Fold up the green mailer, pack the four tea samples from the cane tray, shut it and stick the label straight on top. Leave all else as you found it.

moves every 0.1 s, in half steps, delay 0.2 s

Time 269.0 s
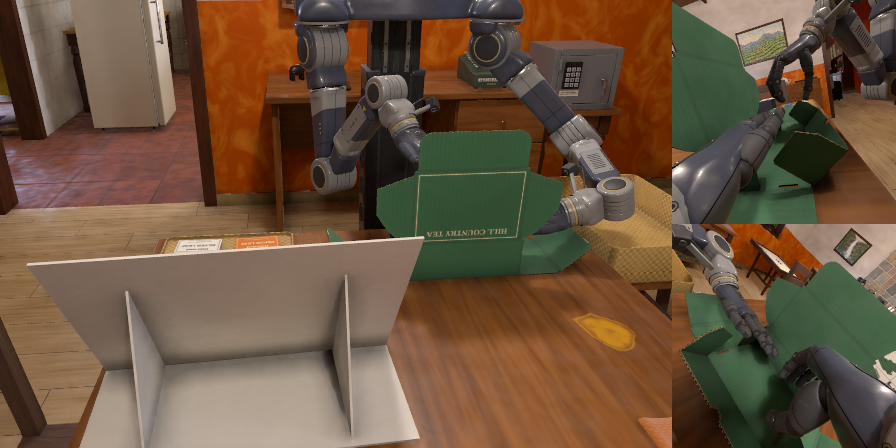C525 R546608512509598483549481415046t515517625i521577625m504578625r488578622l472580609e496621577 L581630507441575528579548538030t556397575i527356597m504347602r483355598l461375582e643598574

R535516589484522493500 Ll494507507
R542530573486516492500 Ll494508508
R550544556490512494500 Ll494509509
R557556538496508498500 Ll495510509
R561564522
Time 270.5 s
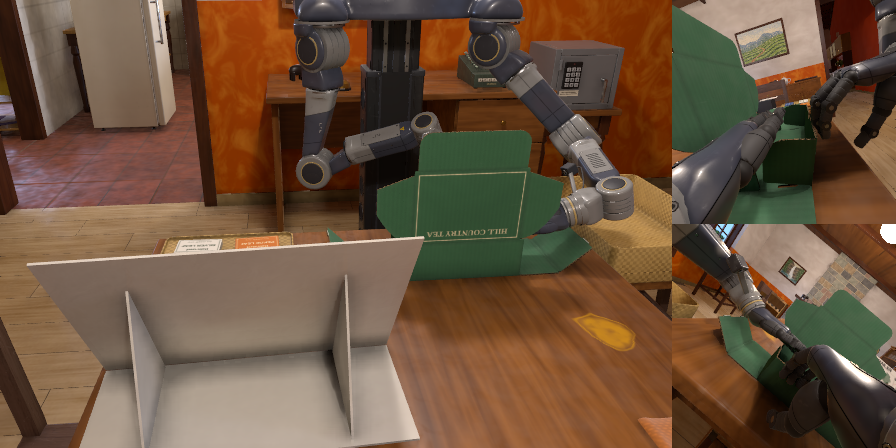C525 R571624529514586451526449418046t515517625i521577625m504578625r487578622l472580609e485622592 L581630507441576526579549537030t556397575i527356597m504347602r483355598l459378585e642598574

L498542496490500494500e494506504
Rm500499500r500499500 L498540496488500494500l498506506e496506506
Rm500499500 L498538496488500494500
R498502496 L496536498490500494500
L496534500494500496500t499499500l500504505
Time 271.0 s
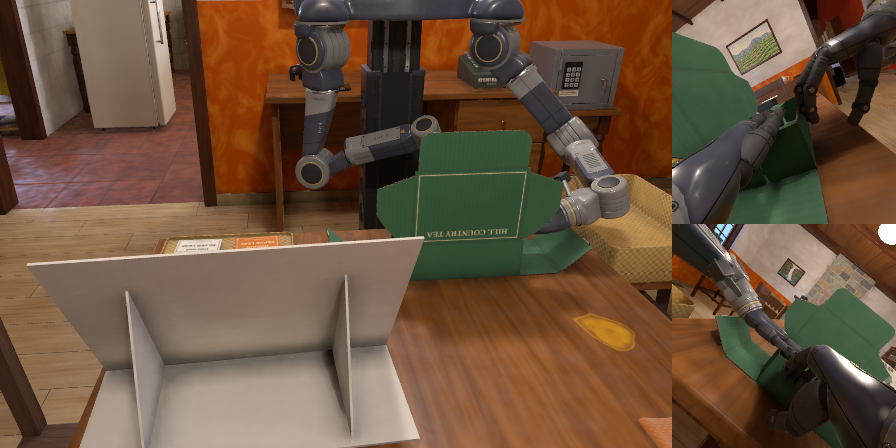C525 R571625527515586451525449418046t515517625i521577625m505578626r487578622l472580609e485622592 L581634505445583507582552526030t556397575i527356597m504347602r483355598l458378586e642600578

Rm499499500 L496534502496502496500t499500502l500503503
Lt501502503l501503504
Ll501501501
L498532506504500498500t505504503l501501501
L498532506t502503504l502502502
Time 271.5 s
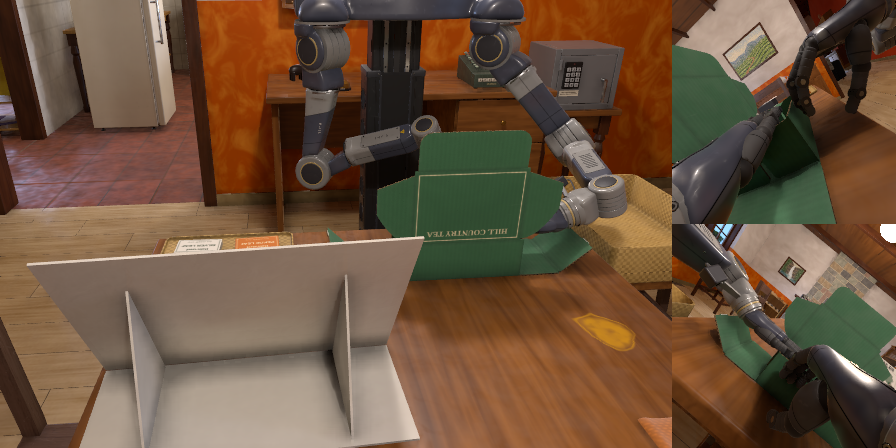C525 R571625527515586452525450417046t515517625i521577625m504578626r487578622l472580609e485622592 L581635503446584500583552521027t553394572i527356597m504347602r483355598l458379588e641602580

Lt504504504l502502502
hold
Lt505504504
R502502498 Ll500501501
Lt505504504
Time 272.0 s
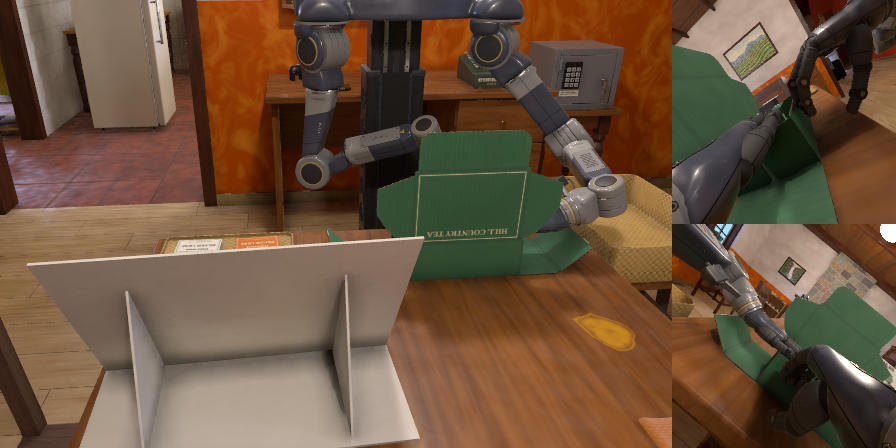C525 R571625527515587452525450417045t515517625i521577625m504577626r487578622l472580609e485622592 L581635503447585499583552521028t553395574i527356597m504347602r483355598l461379588e641602580

Ll500501500
Lt505505504l499501500
Ll499500499
R496500502 Ll499500499
R488496508502496502500 Lt506504503l499500498
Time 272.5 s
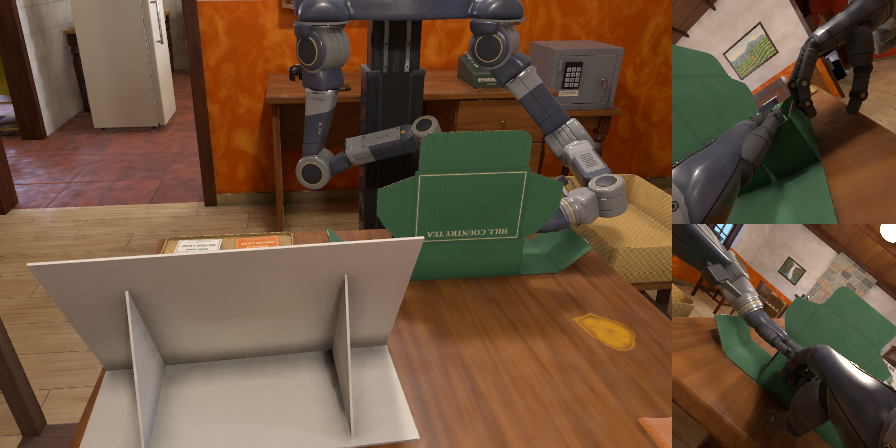C525 R571625527515587452525450417045t515517625i521577625m504577626r487578622l472580609e485622592 L581635503447585500583552521029t553396575i527356597m504347602r483355598l461379588e642602580

R478488515506492504500 Lt506504503l499499497
R465480523510490504500 Ll499498496
R455474519516486507500 Ll499498496
R450468504520480511500 Ll498498495
R452462488522478513500 Ll498498495
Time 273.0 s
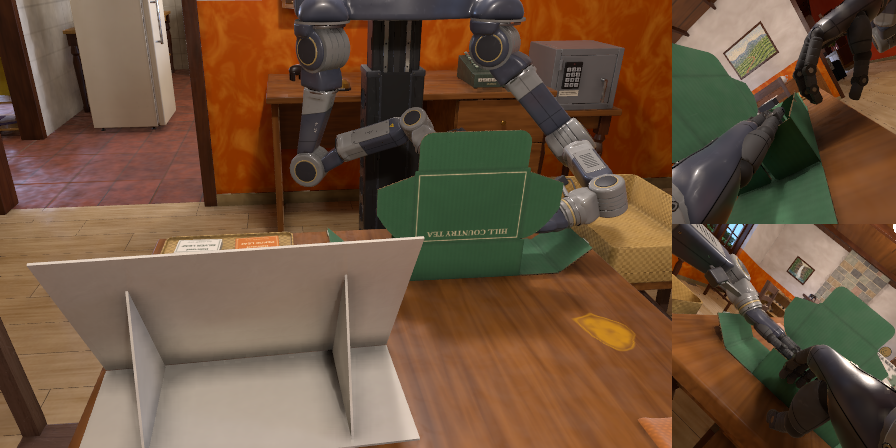C525 R565622531515590458532456416045t515517625i521577625m504577626r487578622l472580609e481622596 L581635503447585500583552522029t555396574i527356597m504347602r483355598l461377585e642602580

R451460480522476513500 Ll498498495
R453458478522474513500 Ll499498495
R453458478523474515500 Lt505505503l499498495
R451462476520474513500 Ll498498495
R447466470516474509500 Ll498498495
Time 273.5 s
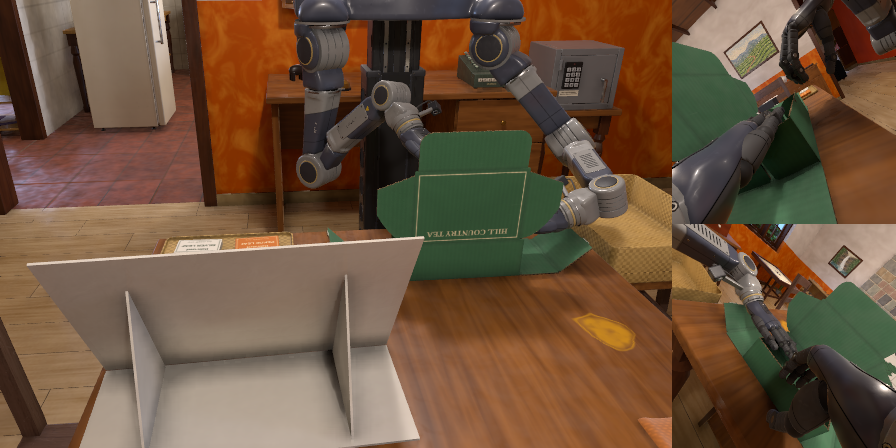C525 R551611528510598481555478419045t515517625i521577625m504577626r487578622l472580609e487622593 L581635503446584501582552522029t555396574i527356597m504347602r483355598l460373580e642602579

R441470464512472506500 Lt508506504l498499496
R433478458504470500500 Lt510507504l499499497
R426486452498470494500 Lt510507505l499500497
R420492449494468488500 Lt504504505l499500498
R418496445489468484500 Ll499500498
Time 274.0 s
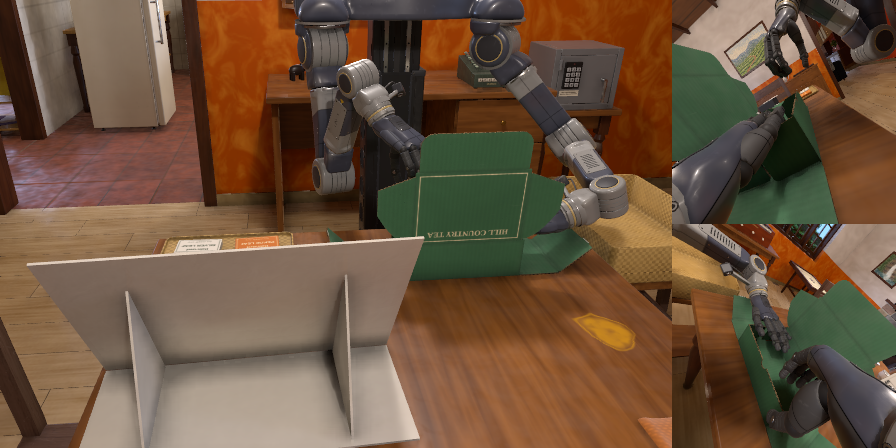C525 R534603519509599493575489435045t515517625i521577625m504577626r487578622l472580609e496620575 L581635503446584502582552523030t557397573i527356597m504347602r483355598l459372577e642602579

R420498445487470484500 Lt499503506l499500498
R426500448485472484500t500507499i500494500m500492499r500493500l500494500 Lt503505506l499500498
R437504456481476485500t500512499i500489500m500487499r500488500l500489500 Lt503505505l499500499
R447508466477480485500t500512500i500489500m500487500r500488500l500489500 Ll499501499
R459510471475484483500t500510500i500490500m500495500r500494500l500490500 Ll499501499
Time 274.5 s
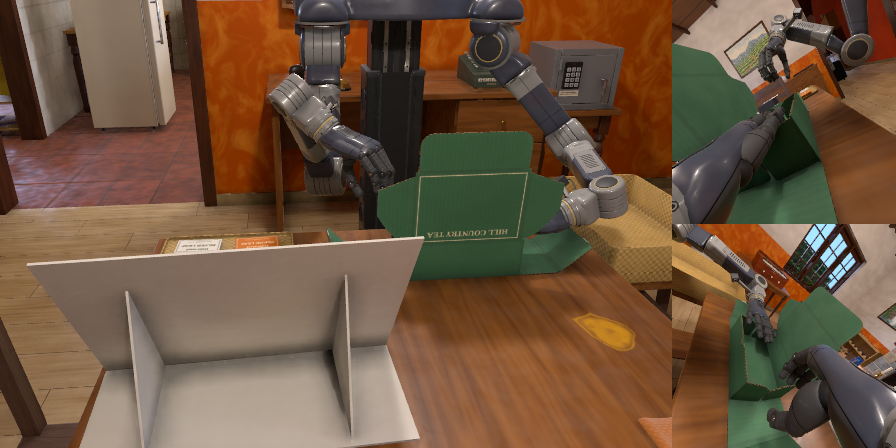C525 R513602503526596487587471461038t515520624i521574625m504573625r487574622l472576609e492618565 L581635503446584501582552523030t556396574i527356597m504347602r483355598l459372577e642602579

R467514477473488481500t500502500i500496500m500496500r500495500
R471516481471492481500t500503500i500496500 Lt507505504l499500499
R473518483469492481500t500503499 Ll499500498
R475518483469490481500t500500501i500499500 Ll499500498
R473518483471492481500t500503499i500498499m500498499 Lt503504504l499500498
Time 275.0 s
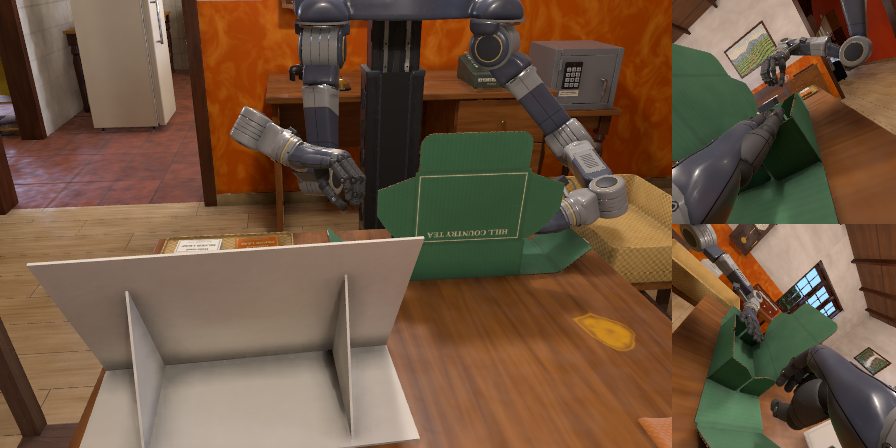C525 R504605496545583468584448483016t515531624i521562625m504562625r487563622l472564609e489618566 L581635503446584501582552523030t555396575i527356597m504347602r483355598l459372578e642602579

R467520483473492483500t501510497i500495498m501497499 Lt503504504l499500498
R456524485478494487500t500501500i500500501m501500500 Ll499500498
R438530488486496492500t500497501i500502501m500501501 Lt504504503l499500498
R430532490e459490481 Ll499500498
R444524494e456492491 Lt504503503l499500499
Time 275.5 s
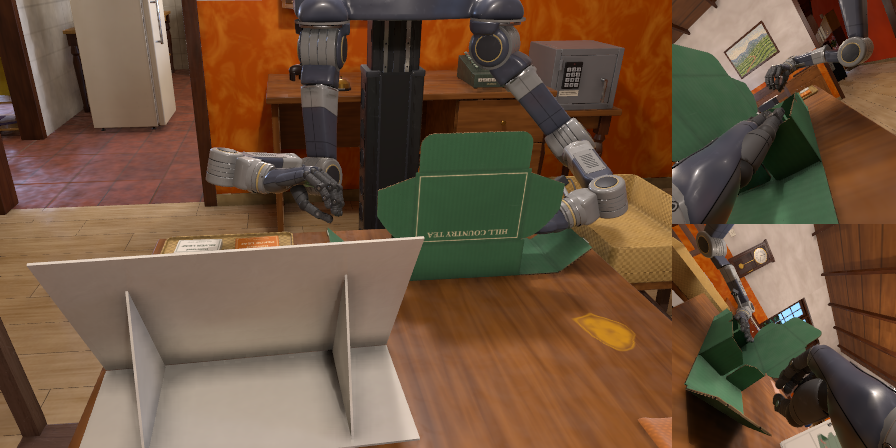C525 R494611491560565454575434503009t515536623i521560625m504560625r487562622l472564609e487618566 L581635503446584501582552522029t554396575i527356597m504347602r483355598l459372578e642602579

R464516497500500500500e470496497
R486506498
Lt504505504l499500498
Ll499500498
hold
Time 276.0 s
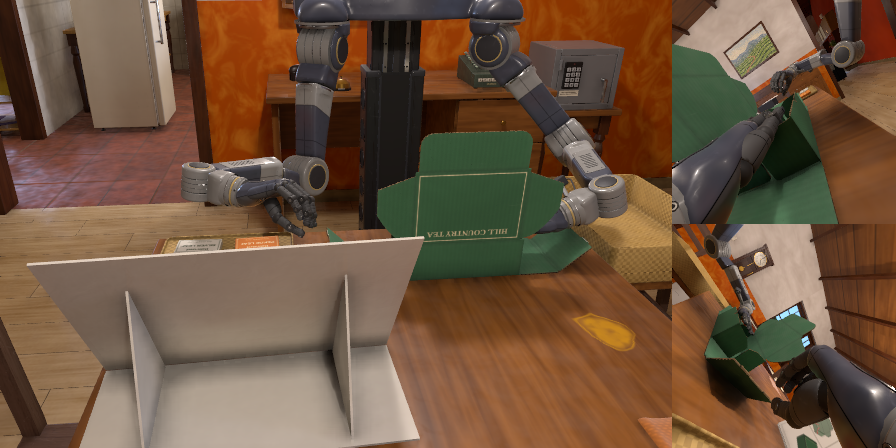C525 R483615490561564453574433505014t515533624i521561625m504561625r487562622l472564609e479616563 L581635503446584501582552522029t556396574i527356597m504347602r483355598l459373579e642602580

R502504500 Lt504504504l499500498
R502512500 Lt505504504l499500498
R502526500 Ll499500498
R504546500 Lt502503504l499500498
R508556498 Ll499500498
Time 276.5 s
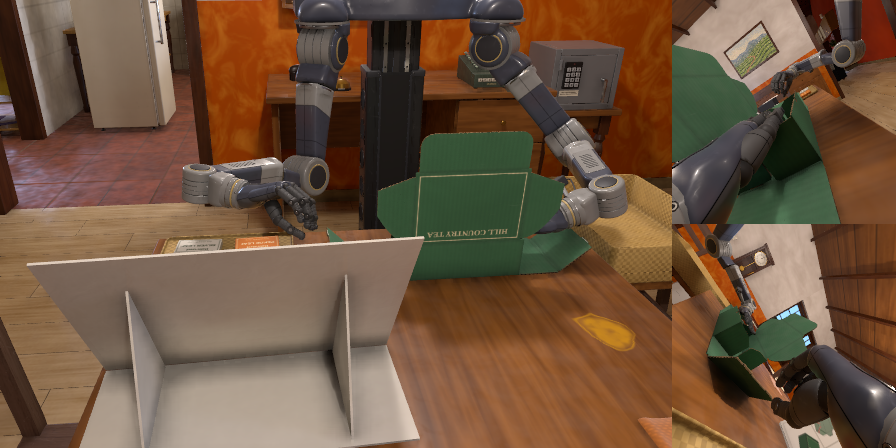C525 R483617489561564453574433504014t515533624i521561625m504561625r487562622l472564609e479617563 L581635503446584501582552522029t555396574i527356597m504347602r483355598l459372579e642602580

R514554500 Ll499500498
R524542501t500494500i500506500m500506500r500506500l500506500 Lt501503504l499500498
R536522503502500498500 Ll499500498
R546504505502500496500t500494500i500506500m500506500l500506500 Lt501503504l499500498
R550496504500500496500t500489500i500511500m500508500r500510500l501511500 Lt501503504l499500498
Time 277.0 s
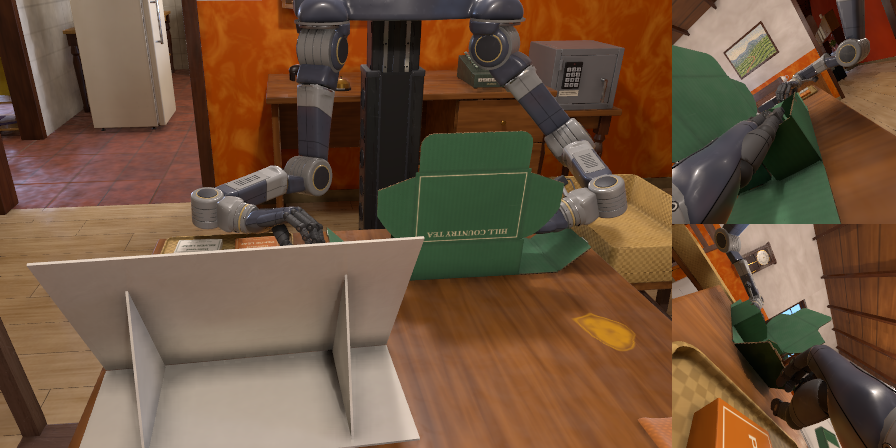C525 R487630489561564453574433504020t515530624i521564625m504564625r487565622l472567610e481618566 L581635503446584501582552522029t554396574i527356597m504347602r483355598l459372579e642602580

R548496504500500494500t500489500i500510500m500510500r500510500l501510500 Lt500503504l499500498
R544496505500500490500t500492500m501512499 Lt500502504l499500497
R542498503502500486500t500496500m500507500 Lt499502504l499500497
R542500503501500484500t500497500i501503500m500502500 Lt500502504l499500497
R540502503500498486500i501504500m500498500 Lt501503504l499500497
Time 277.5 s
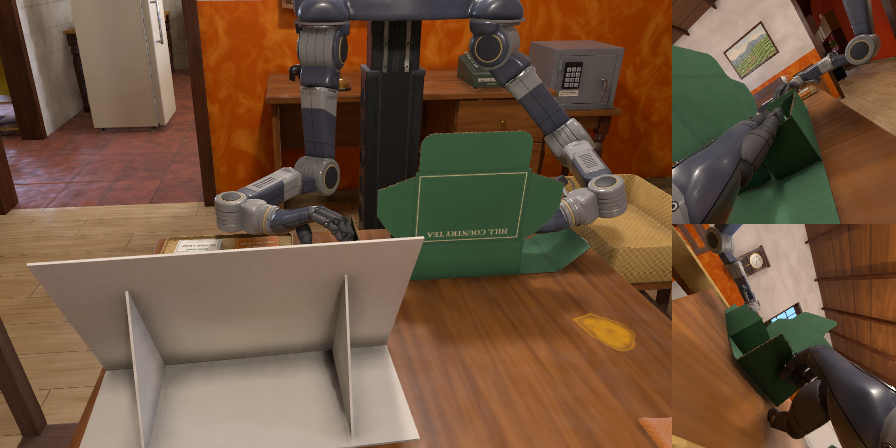C525 R500629491565560453569428504043t515518624i520575625m504578625r487578622l473579610e486620573 L581635503446584501582552522029t554395574i527356597m504347602r483355598l459372579e641602580

R536502503500498490500i501505501m500498500 Ll499500497
R528502501502500492500t501498501i501505501 Lt501504504l499500497
R520502501i500504501 Ll499500498
R512498502500500496500 Lt501503505l500500498
R508490500500500496500 Lt503504505l500500498
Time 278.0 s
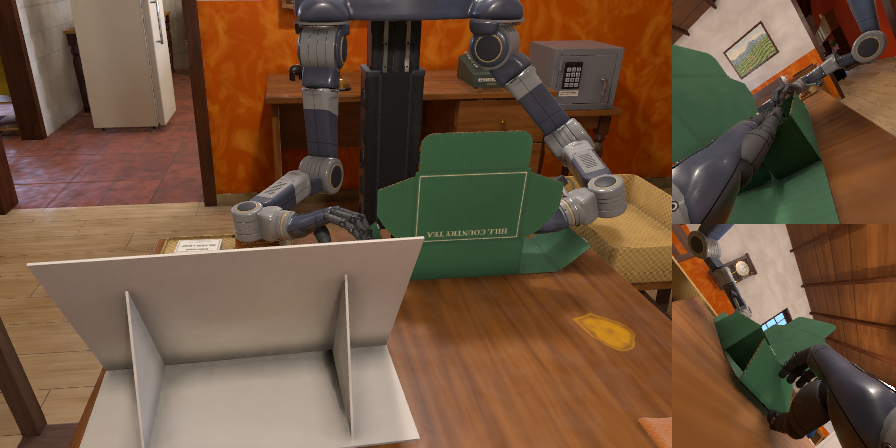C525 R509629492572553454561421503046t514517624i521578626m504578625r487578622l473579609e488621577 L581635503446584501582552522028t552395574i527356597m504347602r483355598l459372578e641602580

R508482500500500496500t502499500 Lt501503504l499500498
R512470500t502500500r500499500 Ll499500498
R520466499t501507499i500497499m500499500r500495500l500496500 Ll499500498
R532468501500500506500t501513499i500495499m500498500r501500500l500501500 Lt500503504l499500498
R540474503500498512500t502515499 Ll499500498
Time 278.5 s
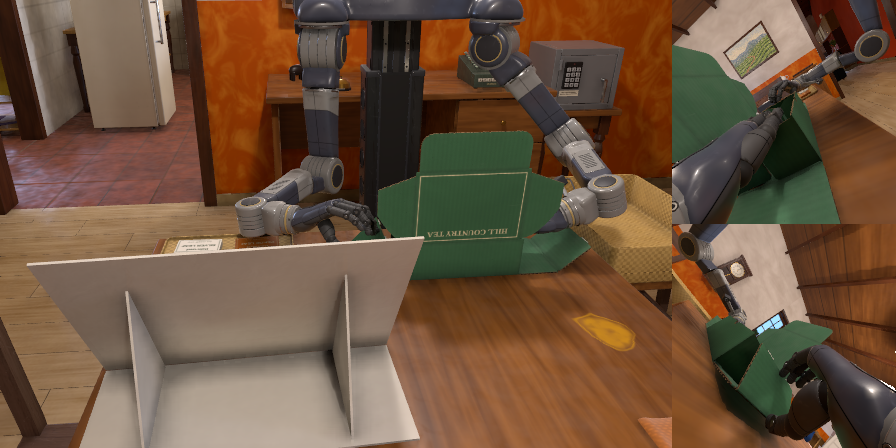C525 R511623492573551454559419503053t514511625i521579626m504578625r487577622l473579609e489621578 L581635503446584501582552522029t553395574i527356597m504347602r483355598l459372578e642602580

R548484504498498514500t504512499r500498500l500497500 Ll499500498
R554490504498498514500i500498500m500498500r500495500l500494500 Lt501502504l500500498
R550486502499500516500t504506500i500496500m500497500r500494500l500494500 Ll500500498
R544486503499502522500r500496500l500496500 Lt500501503l499500498
R546492501497502528500t502503500r500497500 Lt498502503l499500498
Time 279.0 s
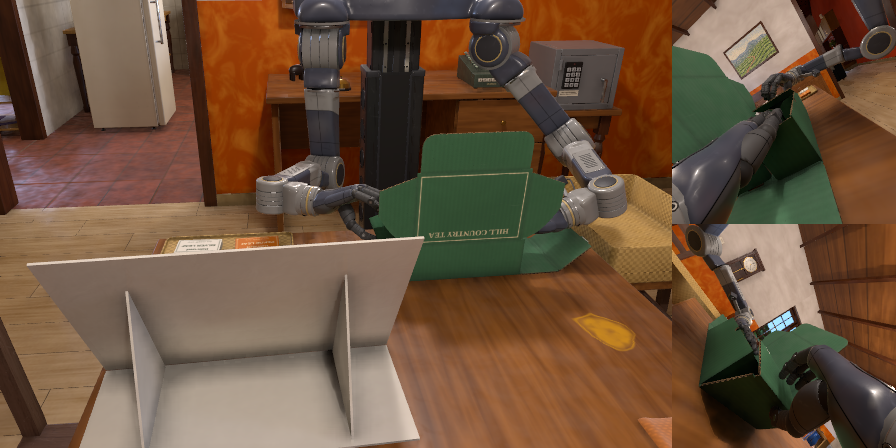C525 R521618493566559454568427504038t513522624i521575625m504575625r488573622l473574610e490622581 L581635503446584501582552522028t552395574i527356597m504347602r483355598l459372578e641602580

R544498499493504530500t501501500i500498500m500498500r500497500l500497500 Lt498501503l499500498
R534506495489506532500t501500500 Lt498502503l499500498
R524514495487506532500t500499500 Lt500502504l499500498
R516520495487506530500r500499500l500499500 Ll499500498
R510522494487506528500t501505500m500499500 Ll499500498
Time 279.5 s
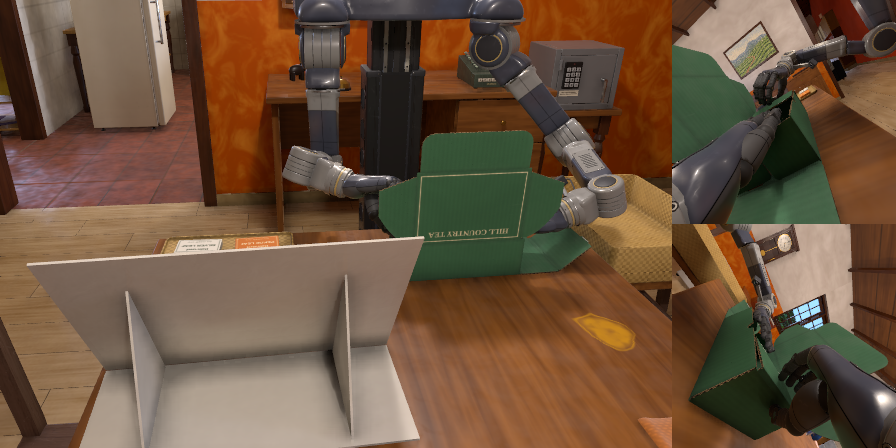C525 R531617492546572447586449505034t514523624i521572625m504571625r488568622l473570610e491622583 L581635503447584501583552522027t550394574i527356597m504347602r483355598l459372578e641602580

R508524494487504524500t501508499i500497500 Ll499500498
R504526494489502520500 Ll500500498
R502526494491502518500m500499500 Lt500503504l500500498
R500524492490502514500t503507499 Ll500500498
R498522492492502512500t503508499i501496500m500498500r500498500l500498500 L498530502t499502504l500500498
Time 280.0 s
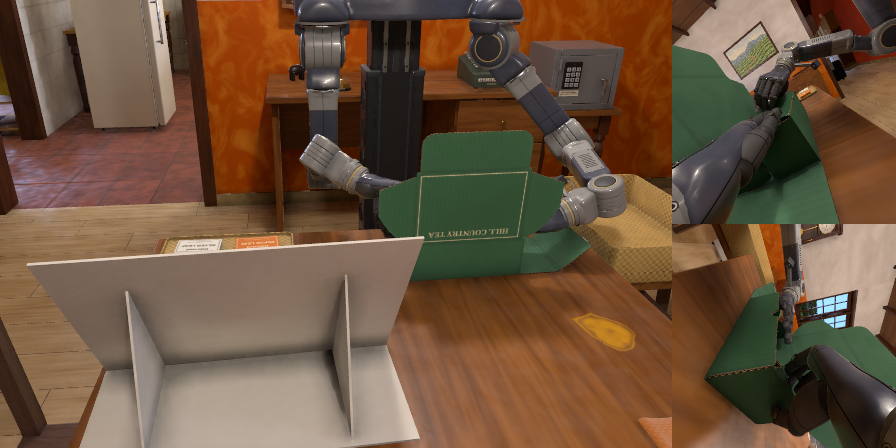C525 R532622491526573437596471506031t513524623i520571625m504570625r488567622l473569610e491622586 L581635504446584501582552522028t551394574i527356597m504347602r483355598l459372579e641602580

R498522494494502512500t503508499i500494499m500497499 L498528502t498502504l500500497
R498520494494502510500t502508499i500493499 L498526502
R498518494496502508500t502509498i500494499m500497499r500498500l500498500 L498522502l499500497
R496514494498500506500t501505499i500497499m500498500 L498518502t498501504l500502503
R496514494498500504500t501502500i500499500m500500501l500498500 L498514502l501503506
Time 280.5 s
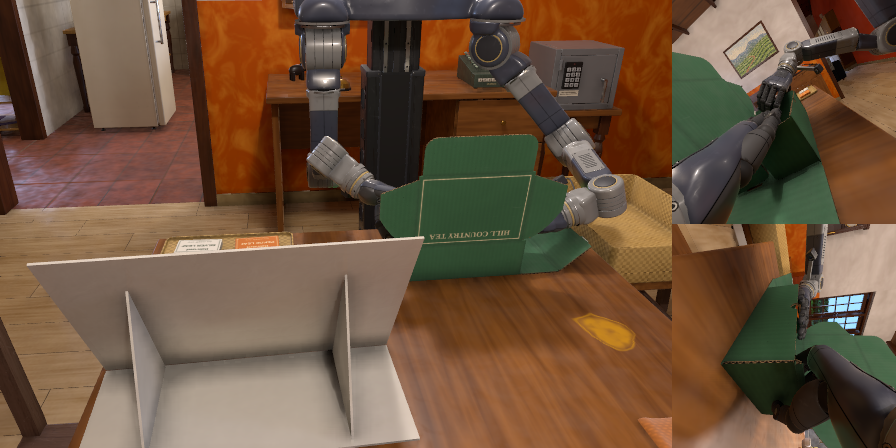C525 R531626490517570431598482506022t514530623i521567625m504567624r488565622l472568610e490623589 L581635504447585501583552522028t550394574i527356597m504347602r483355598l459373577e641602580

R494516494498500504500t501499501 L500510502l501503506
R494516494498500506500t501498501i500499501 L500506500t498502503l501502504
R492514494t501497501i501499500 L498504500t501502502l501502503
R492510494500502504500 L498504500t499501501
R490508496t501496501i500499500m500502501r500505500l500506500 Lt501501501l501502503
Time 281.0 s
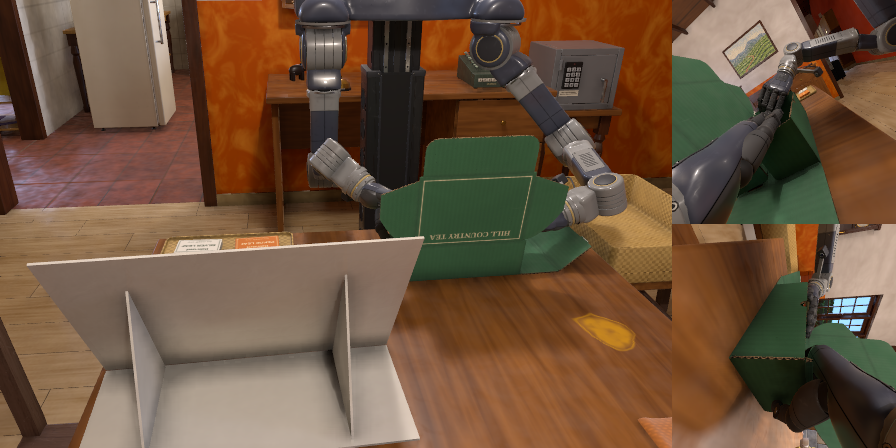C525 R530627489514569429599487507024t514529624i520570626m504567625r488564622l472565610e490623590 L581635504447585501583551522029t551395576i527356597m504347602r483355598l460375582e642602580

Ri500499500m500502500 Lt500500501l500502503
Rm500502500r500506500 Ll500502503
Ri500497500r500502500 Lt501501500
Rt500499500
R498500500500500500500i500496500 L498500500500500500500t501501499
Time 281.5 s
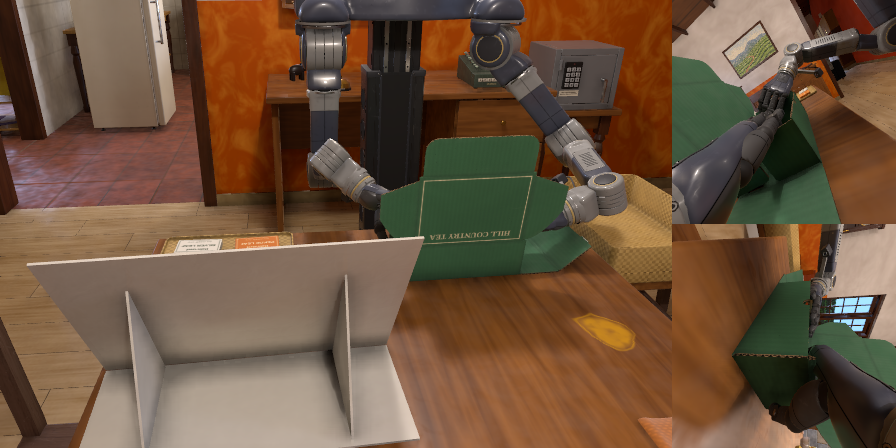C525 R530628489513569429599488507031t515525625i521572626m504570625r488570622l472571610e490623590 L581635504447585501583552522030t553396577i527356597m504347602r483355598l460378586e642602580

Ri500495499 Lt502500499
Ri500495499m500499500 Lt503500499
R496502500i500495499
Lt499499499
R496502500i500495499 Lt496498499
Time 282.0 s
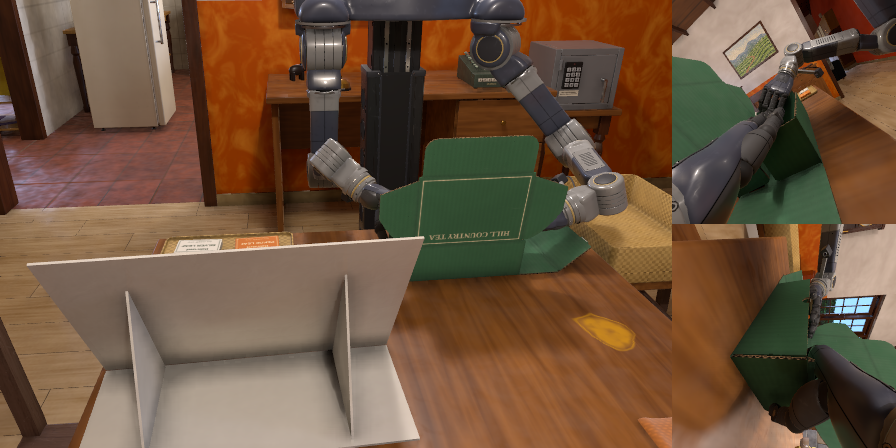C525 R530628488513569429599488507030t515525625i521571626m504570625r488570622l472571610e490623590 L581634503447585501583552522030t555396575i527356597m504347602r483355598l460378587e642602580

R492504500 L498504506t495498500l500499499
R488506500500502500500 L498506508500502498500t495499500
Lt497500501
R494504500 Ll500499499
Rt500505500i500497500m500496500r500495500l500496500 L498506502t499500501l500500499
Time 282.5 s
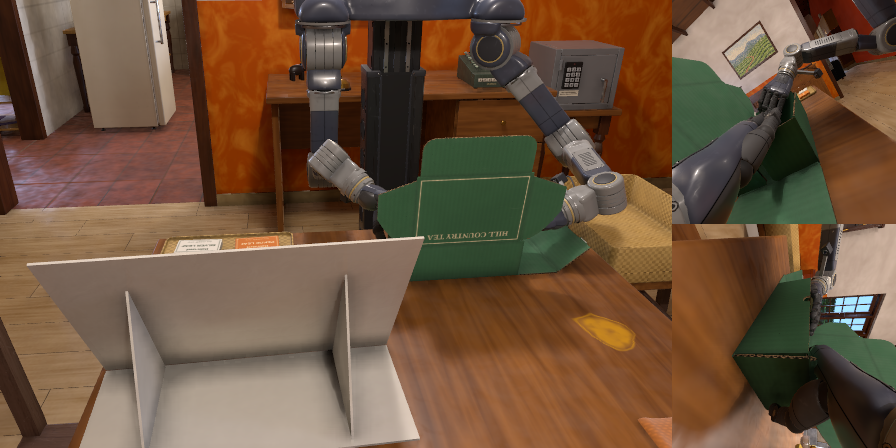C525 R529628488513569428599488506030t515524625i521570625m504569625r488570622l472571610e490622590 L581634504447585501583551521027t550394573i527356597m504347602r483355598l460377585e642602581

R496504500t500512500i500499500m500488500r500488500l500489500 Ll500501500
Rt500508498i500495499m500498499r500495500l500496500 Ll500501500
Rt501514495i500491498m500498498
Rt503523490i500486496m500496496 Lt500501501
Rt503524490i500485496m500493497r500499499 Ll500500501
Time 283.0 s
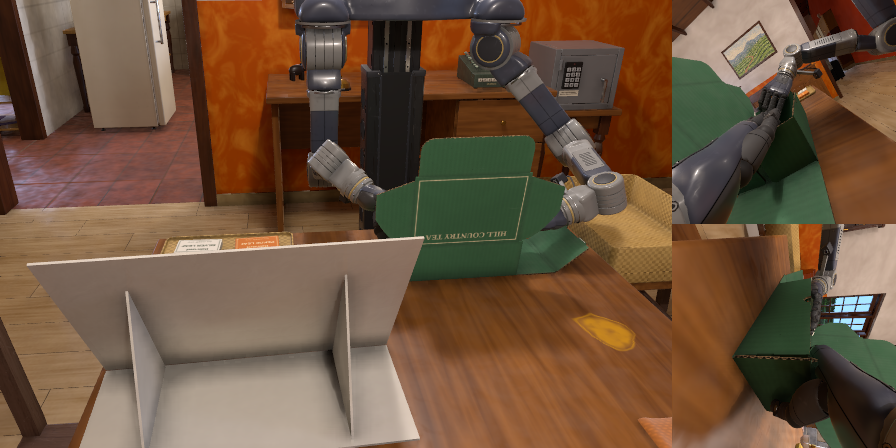C525 R529628488512569428599488506022t515531624i521569625m504567626r488563622l472564610e490623591 L581634504447585501583551521027t549394574i527356597m504347602r483355598l460378585e642602581

Rt503523491i499484496m501492498r500494498l500498500 Lt500501502
R502500502m501492498l500497500
R502502502t504523491
hold
R500504502
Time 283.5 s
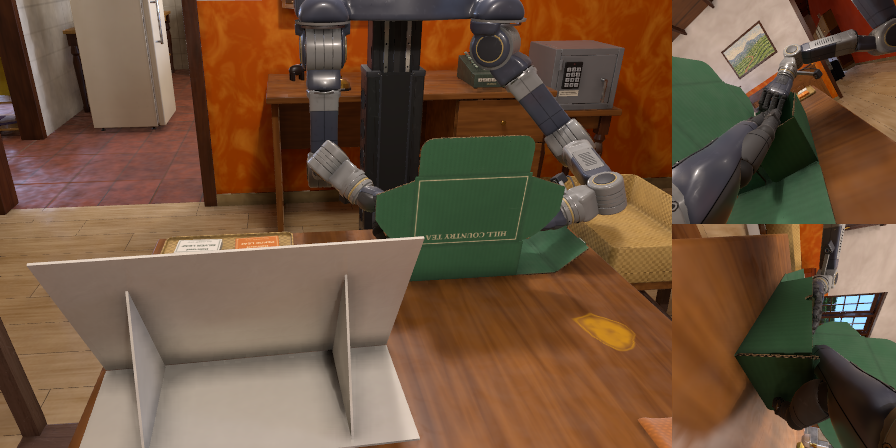C525 R528629488512569429599489505015t514534623i521564625m504564624r487562621l472564610e490623591 L581634504447585501583551521027t549394574i527356597m504347602r483355598l460377585e642602581

hold
R500508502
R500518502 Lt500501501
R500530502 Ll500500499
R502538502t506523490i500489496r501495498 Lt501501501
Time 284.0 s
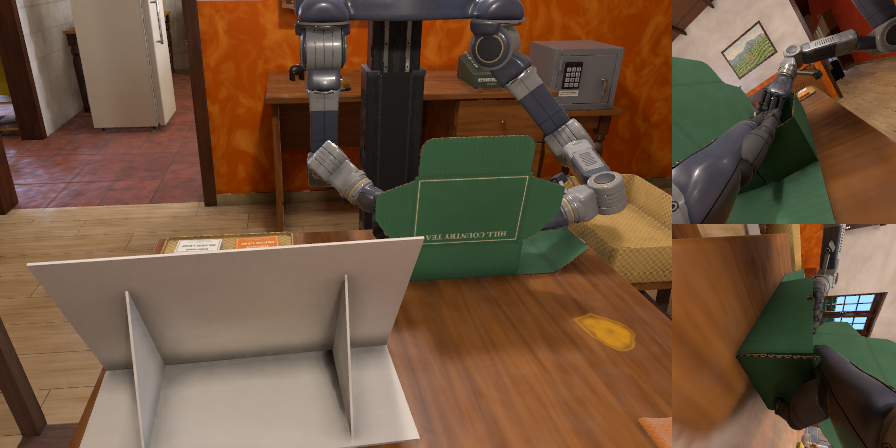C525 R528629488512569428599488505014t513534623i520563625m504563624r487562621l472563610e490622591 L581634504447585501583551521027t549394574i527356597m504347602r483355598l460377585e642602581

R502546502t505524490i500489496r500497499
R502550502
R502552500 Lt499500501l500500501
R502550500t508521492i500497499
R502548500 Ll500500501
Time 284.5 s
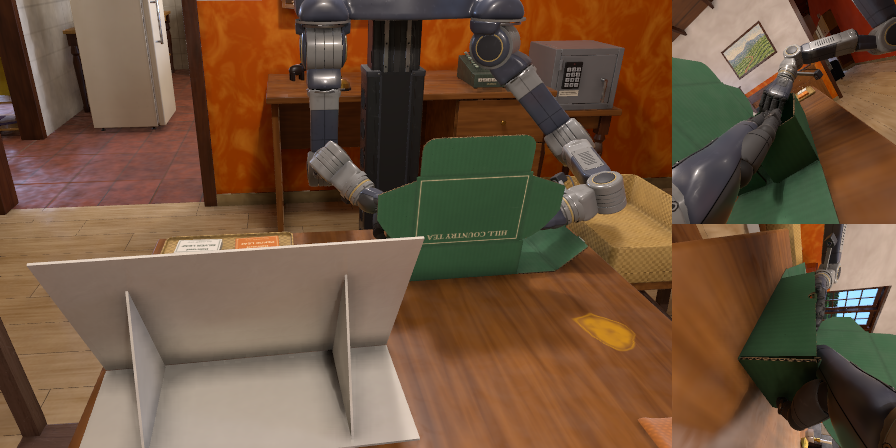C525 R528630489509571430599489502005t509537621i520555622m505559623r487560621l472563610e490622591 L581634505447585501583551521028t550395575i527356597m504347602r483355598l460377584e642602581

Lt499500500
Ri500496498 Ll500500499
hold
hold
Ll500500501
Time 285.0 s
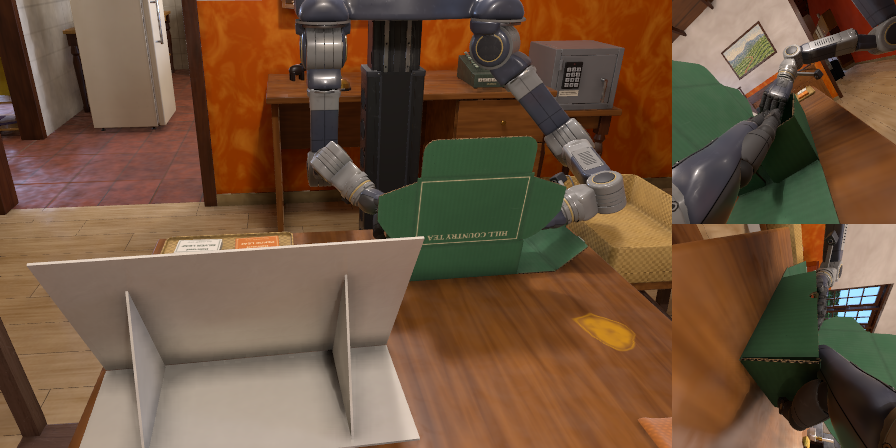C525 R528631489508571430599490501004t508537621i521555622m505559623r487561621l472563610e490622591 L581634505447585501583551521028t549394574i527356597m504347602r483355598l460377585e642602581

Lt500500501l500500501
Rt506514495i500498499
R502544500t501503499i500499500m499500500r500499500 L496508496
R502540500t500499500i500501500m500501500r500501500l500501500 L494508496t500501501
R502534498t501498500i500503500m500503500r500503500l500503500 L490510496t501501501
